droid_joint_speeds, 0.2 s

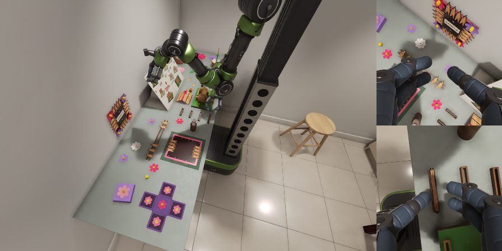R joints -68 -7 93 40 -79 53, 166 191 92, 13 45 -88, 99 -4 13, 20, tips 0 -19 146, 12 18 147, -12 18 147. L joints 33 5 136 40 -104 104, 482 400 420, 43 30 -85, 57 -82 0, 20, tips 0 19 145, 12 -18 147, -12 -18 147. Torso joints 816. Base. Camera 143 1017 935, 13 -60 -79, -96 -27 5

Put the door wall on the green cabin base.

[-0.04, 0.07, -0.06, -0.02, -0.01, -0.01, 0.84, 0.000, 0.000, 0.000, 0.000, 0.000, 0.000, 0.000, 0.000, 0.000, 0.00, 0.00, 0.00, 0.00, 0.00, 0.00, 0.84, 0.000, 0.000, 0.000, 0.000, 0.000, 0.000, 0.000, 0.000, 0.000, 0.000, 0.000, 0.000, 0.00]
